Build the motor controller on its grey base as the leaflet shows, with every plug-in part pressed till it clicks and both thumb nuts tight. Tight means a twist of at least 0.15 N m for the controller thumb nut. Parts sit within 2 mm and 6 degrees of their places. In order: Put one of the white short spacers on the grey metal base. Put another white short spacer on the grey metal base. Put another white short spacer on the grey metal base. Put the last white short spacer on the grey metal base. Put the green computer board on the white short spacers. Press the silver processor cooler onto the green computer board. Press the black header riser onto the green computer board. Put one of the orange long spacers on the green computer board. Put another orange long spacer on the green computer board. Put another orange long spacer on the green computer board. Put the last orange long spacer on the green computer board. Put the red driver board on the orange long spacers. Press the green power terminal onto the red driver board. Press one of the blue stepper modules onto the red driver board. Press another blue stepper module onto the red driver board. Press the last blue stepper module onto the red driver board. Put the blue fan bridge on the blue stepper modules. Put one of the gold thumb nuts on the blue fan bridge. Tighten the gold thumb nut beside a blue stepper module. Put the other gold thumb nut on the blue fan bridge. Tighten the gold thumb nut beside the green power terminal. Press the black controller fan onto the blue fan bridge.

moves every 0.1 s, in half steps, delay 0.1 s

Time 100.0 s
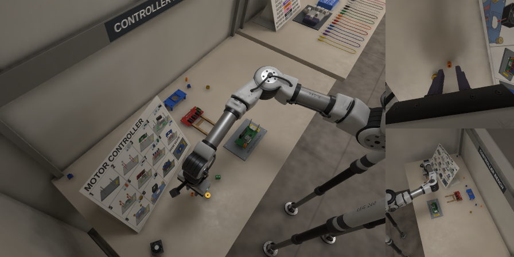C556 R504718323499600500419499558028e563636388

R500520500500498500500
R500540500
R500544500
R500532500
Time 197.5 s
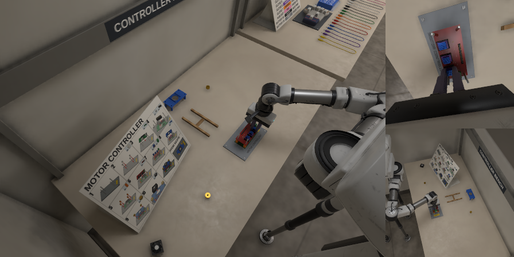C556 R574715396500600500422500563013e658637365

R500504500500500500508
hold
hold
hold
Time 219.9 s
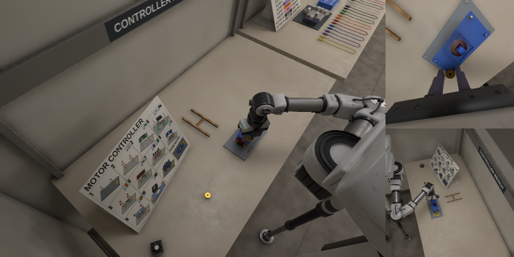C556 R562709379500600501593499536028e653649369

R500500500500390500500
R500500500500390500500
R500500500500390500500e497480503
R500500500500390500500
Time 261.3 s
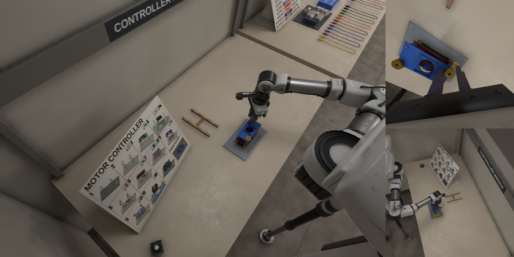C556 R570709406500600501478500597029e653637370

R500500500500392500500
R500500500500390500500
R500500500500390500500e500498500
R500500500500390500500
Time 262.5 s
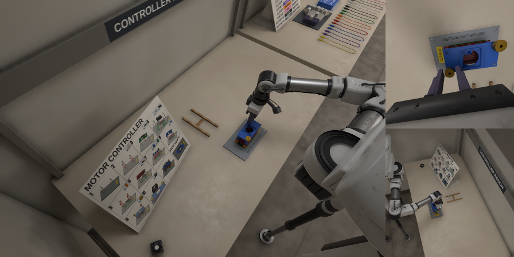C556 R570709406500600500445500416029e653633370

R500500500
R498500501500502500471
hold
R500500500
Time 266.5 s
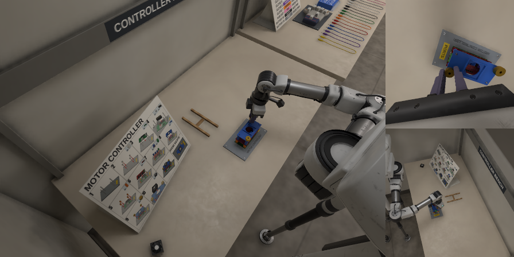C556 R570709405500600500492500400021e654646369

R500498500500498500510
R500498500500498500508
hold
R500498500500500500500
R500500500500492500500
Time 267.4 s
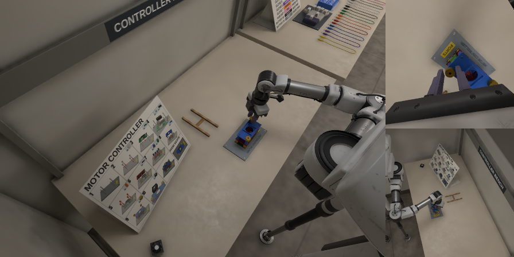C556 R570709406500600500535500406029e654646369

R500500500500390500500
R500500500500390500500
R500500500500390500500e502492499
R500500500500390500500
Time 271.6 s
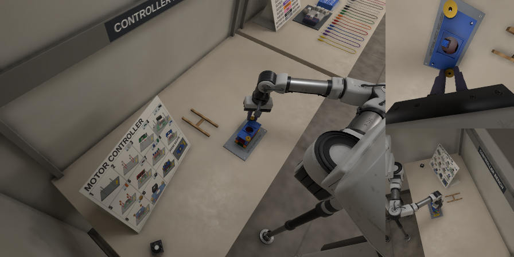C556 R571709406500600501401500516021e653634370

R499500498500610500500e498512501
R499500498500608500500
R497500500500608500500
R497500500500610500500
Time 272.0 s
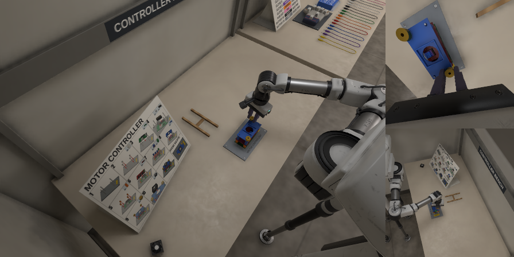C556 R571709406500600501445500583021e653636370

R497498500500610500500
R497498500501610502500
R497498500501610502500e503514497
R496498501501610502500
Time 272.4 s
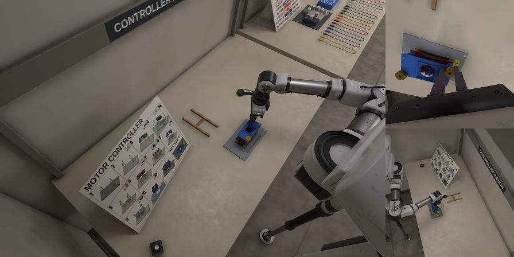C556 R571709405501600500514500599021e653636370

R497498503501610502500
R497498503501608502500
R497498503500608500500e498512501
R497498503500610500500
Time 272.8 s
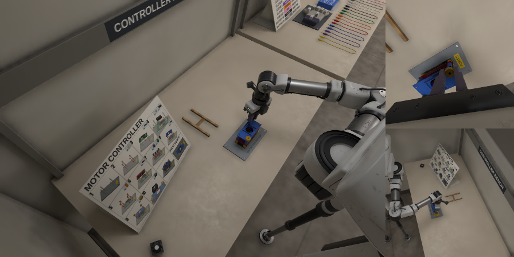C556 R571709405500600500588500548021e654639369

R497498503503610500500
R498498501503610500500e499514498
R500498503500610500500
R500498503500610500500
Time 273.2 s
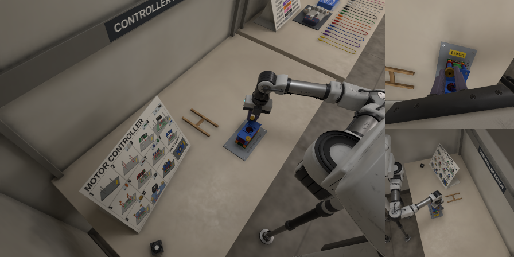C556 R570709405500600500598500478021e654642369

R500498503500610500500
R500498503502610499500
R500498503502610499500
R501498502500602500500
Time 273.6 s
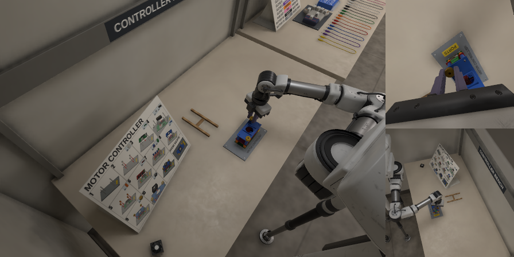C556 R570709405500600500540500408021e654644369

R500498500500564500500
hold
R500498500500504500500
hold
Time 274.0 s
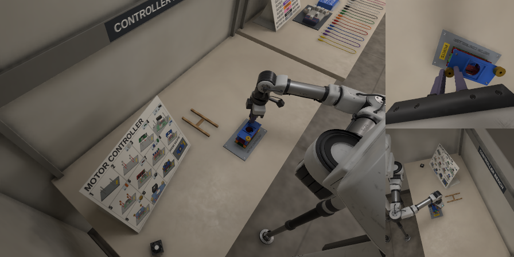C556 R570709405500600500492500400021e654646369

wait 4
R500496500
hold
hold
R500492500500500500510
R500492500500500500508
hold
hold
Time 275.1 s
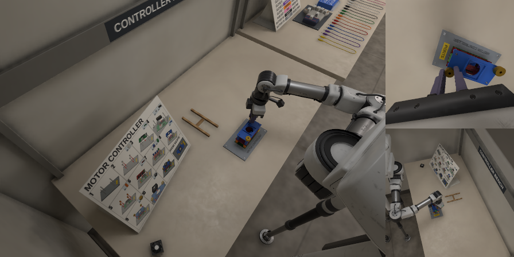C556 R570709406500600500492500400024e654646369

hold
hold
R500502500500474500500
R502500499500430500500
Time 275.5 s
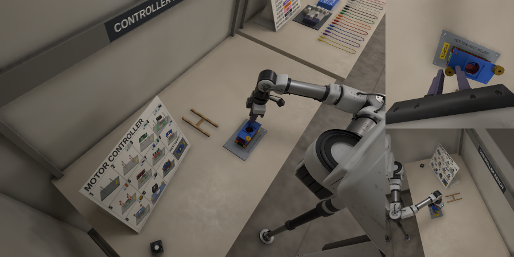C556 R570708406500600500494500400029e654645369

R502500499500402500500
R500500500500392500500
R498500501500390500500
R500500500500390500500e500492500
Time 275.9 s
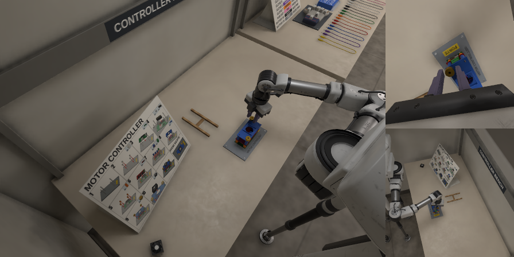C556 R570708405500600500562500422029e654642369

R500500500500390500500
R500500500500390500500
R500500500500390500500
R500500500500392500500
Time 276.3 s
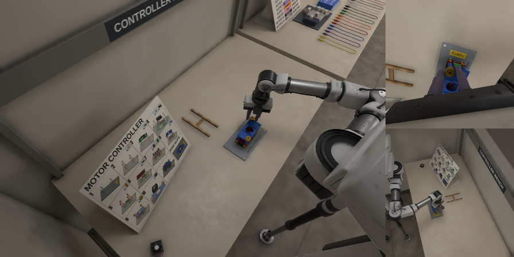C556 R570708406500600500599500483029e654639369

R500500500500392500500e500494500
R500500500500390500500
R500500500500390500500
R500500500500390500500
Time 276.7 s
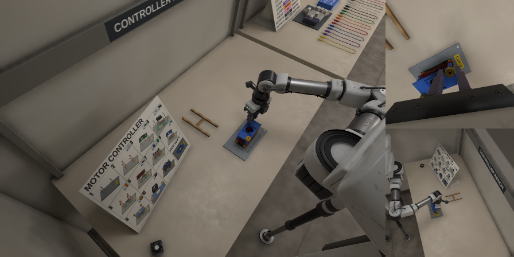C556 R570708406500600501573499569029e654637370

R500500500500390500500
R500500500500390500500e500498500
R500500500500390500500
R500500500500390500500
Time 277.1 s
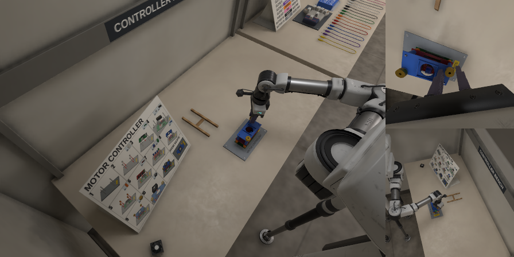C556 R570708406500600501509499600029e653635370

R500500500499392498500
R499500498499392498500
R500500500500390500500e502500499
R500500500498390501500
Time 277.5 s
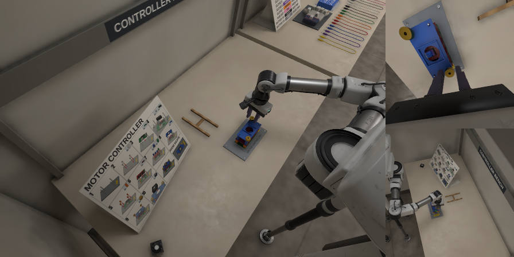C556 R570708405501600501425500567029e653633370

R500500500498390501500
R500500500500390500500
R500500500502390499500
R500498500500390500500e500498500
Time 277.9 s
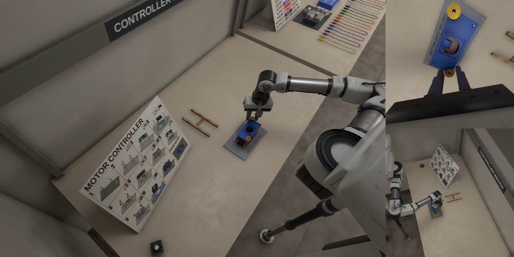C556 R570708405500600500401500490029e653632370

R500500500500390500500
R500500500500392500500
R500500500500416500500
R500500500500460500500
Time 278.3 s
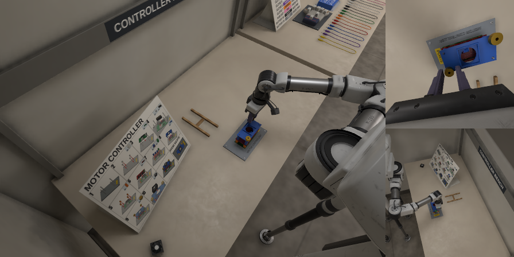C556 R570708405500600501438500421029e653631370

R500500500500490500500
hold
R500500500500500500472
hold
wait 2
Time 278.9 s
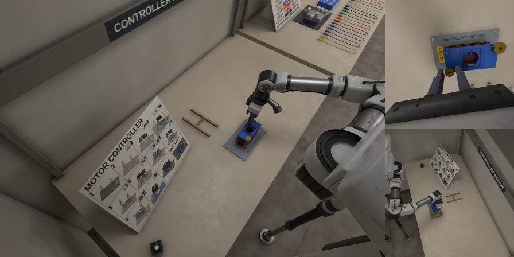C556 R570708405500600501447500415029e653631370

hold
hold
R500500500500524500500
R500500500500568500500
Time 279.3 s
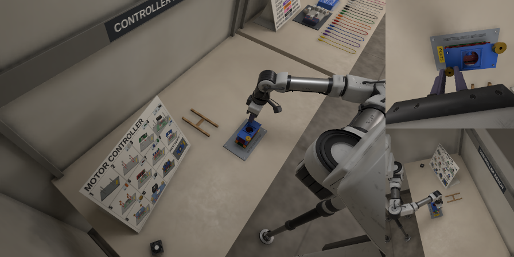C556 R570708406500600501445500417021e653631370

R500500500500600500500e503508500
R499500498500610500500
R499500498500610500500
R499500498500608500500
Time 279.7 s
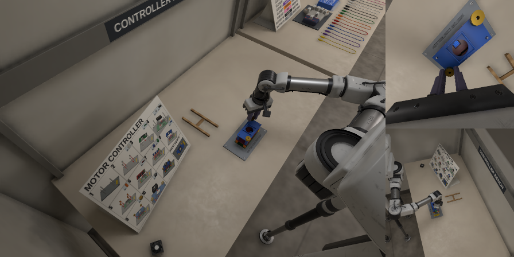C556 R570708406500600501403500475021e653632370

R499500498500608500500e500510500
R499500498500610500500
R499500498500610500500
R499500498500610500500
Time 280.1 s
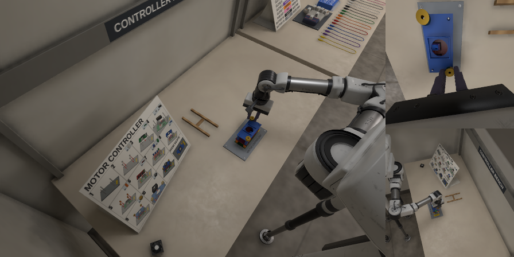C556 R571708406500600501416500554021e653633370

R499500498500610500500e503510500
R497500500500610500500
R497500500501610502500
R497500500501608502500
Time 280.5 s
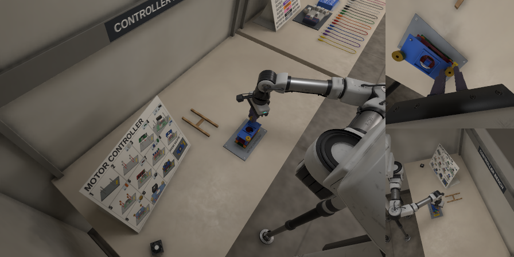C556 R571708406501600500483500599021e653634370

R497500500500608500500e500514500
R497500500500610500500
R497500500501610502500
R497498500501610502500
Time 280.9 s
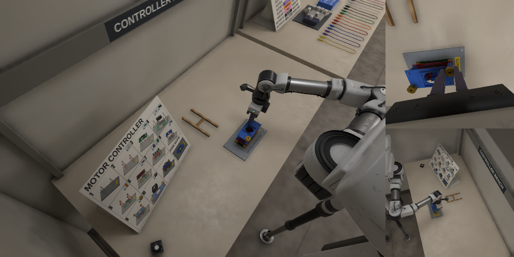C556 R571708405501600500561499579021e653637370

R498498501500610500500
R498498501500610500500
R498498501500610500500
R498498501500608500500
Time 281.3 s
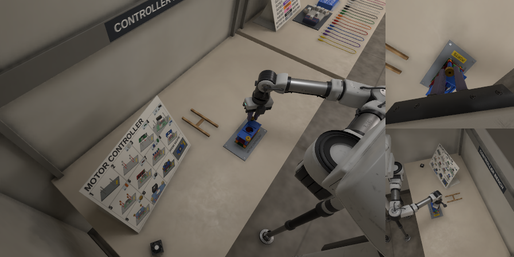C556 R571708405500600500598500518021e654637370

R498498501502608499500e502524496
R498498501502610499500
R498498501500610500500
R498498501501610502500
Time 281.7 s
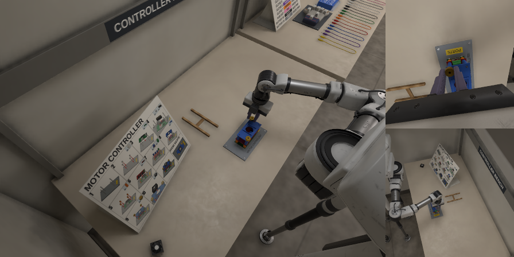C556 R570708405501600500580500440021e654641369

R500498500501610502500
R500498500500610500500e500518497
R500498500500586500500
R500498500500542500500
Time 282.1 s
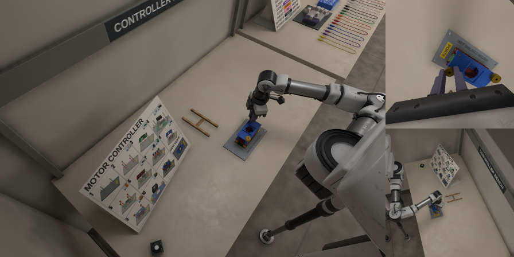C556 R570708405500600500510500401021e654644369

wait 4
R500500500
R500502500
hold
hold
R500502500500500500510
R500502500500500500508
hold
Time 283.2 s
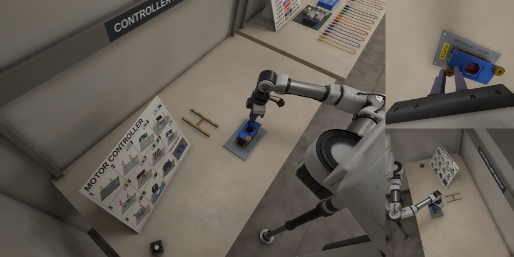C556 R570708405500600500492500400021e654645369

hold
hold
hold
R500500500500474500500
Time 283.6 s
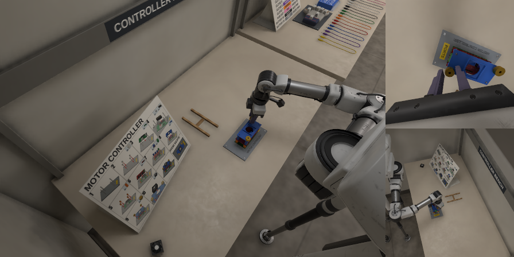C556 R570709405500600500492500400029e654645369

R500500500500430500500
R500500500500402500500
R500500500500392500500
R500500500500390500500
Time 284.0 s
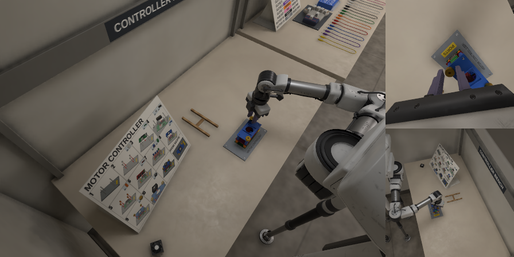C556 R570709405500600500545500410029e654643369

R500500500500390500500e500492500
R500500500500390500500
R500500500500390500500
R500500500500390500500
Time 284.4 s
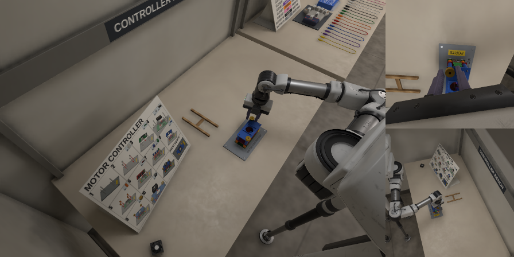C556 R570709406500600500596500473029e654640369

R500500500500390500500
R500500500500392500500e500494500
R500500500500392500500
R500500500500390500500
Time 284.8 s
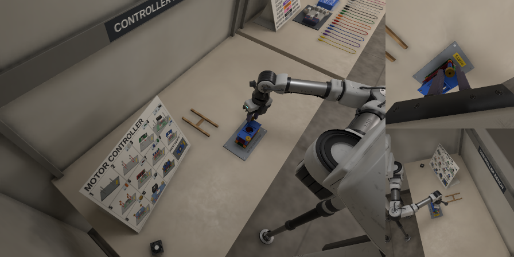C556 R570709405500600500585499552029e653638370

R500500500500390500500
R500500500500390500500
R500500500500390500500e500496500
R500500500500390500500
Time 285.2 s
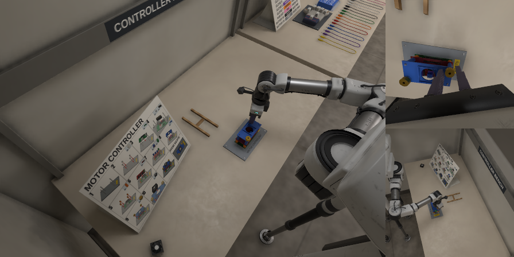C556 R570709406500600501519499598029e653635370

R500500500500390500500
R500500500500390500500
R499498498500392500500e500496500
R500500500500392500500
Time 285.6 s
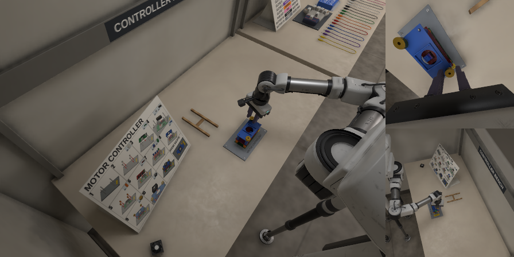C556 R570709406500600501440499580029e653633370

R500500500499390498500
R500500500499390498500
R500500500500390500500e500498500
R501500502500390500500
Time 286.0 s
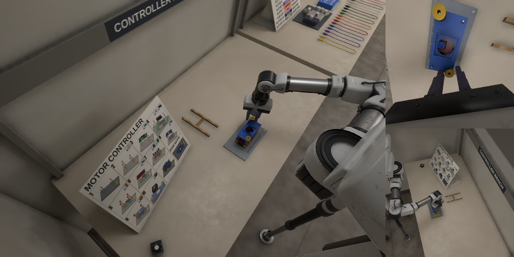C556 R570709405500600501401500510029e653632370

R500500500500390500500
R500500500500392500500
R500500500500392500500
R500500500500414500500e500502500
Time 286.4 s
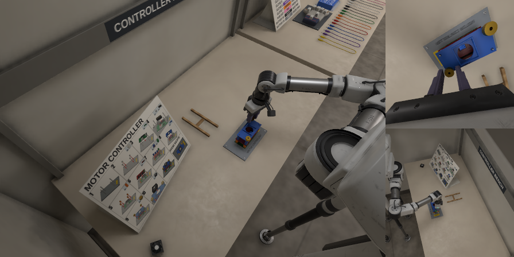C556 R570709405500600501419500442029e653631370

R500500500500458500500
hold
hold
R500500500500500500471
hold
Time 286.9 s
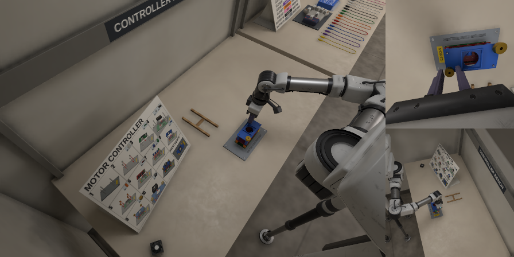C556 R570709406500600501447500415029e653631370

hold
hold
hold
hold
R500500500500526500500
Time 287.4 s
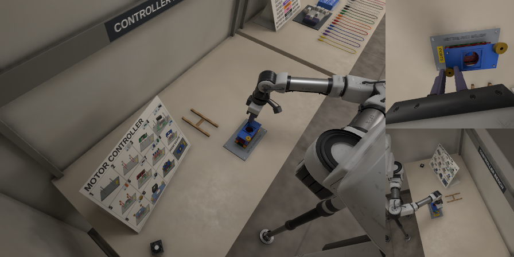C556 R570709406500600501447500415021e653631370

R500498500500570500500
R499498498500600500500
R499496498500608500500
R499496498500608500500e503508500
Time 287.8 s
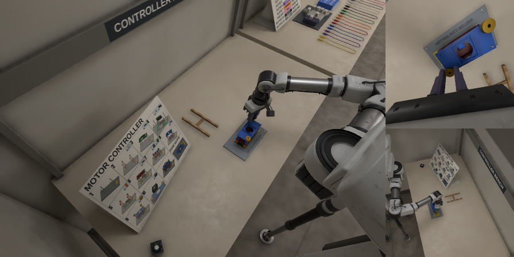C556 R570709406500600501410500456021e653631370

R499496498500608500500
R499494498500610500500
R499494498500610500500
R499492498501610502500
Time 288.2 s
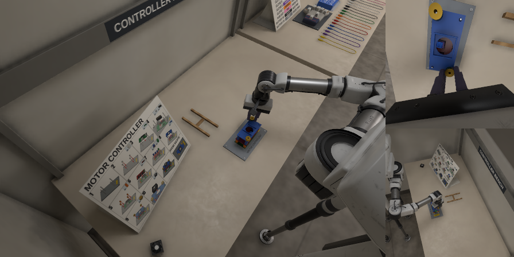C556 R571709406501600501407500536021e653632370

R499492498501610502500
R499492498501610502500e502508499
R497492500500610500500e500510500
R497492500500608503500e502508499
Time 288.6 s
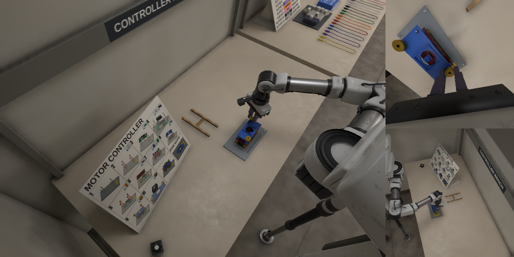C556 R571709406501600501463500593021e653633370

R497492500501608502500e502508499
R497492500501610502500
R497492500500610500500
R497492500500610500500
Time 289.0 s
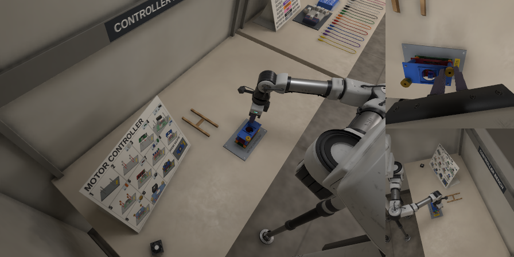C556 R571709405500600500544500590021e653635370

R497492500501610502500
R498492501503610500500
R498492501500610500500e503510500
R498492501500610500500e503514500
